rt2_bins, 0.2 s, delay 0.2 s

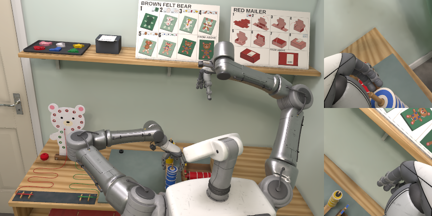R 533 -90 582, 0 0 -100, 100 0 0, 104, tips 9 -10 133, 25 112 135, 6 113 135, -11 113 131. L 507 22 178, -5 -1 -100, 17 99 -2, 60, tips 12 -12 134, 26 -88 136, 7 -88 135, -11 -46 62. Base. Camera -527 322 1058, 87 -19 -46, -18 -98 7

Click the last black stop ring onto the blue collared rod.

0 128 128 128 128 128 128 0 128 128 128 128 128 128 128 128 128 128 128 128 130 129 143 128 128 131 102 128 126 128 128 128 128 128 129 128 128 128 129 128 128 128
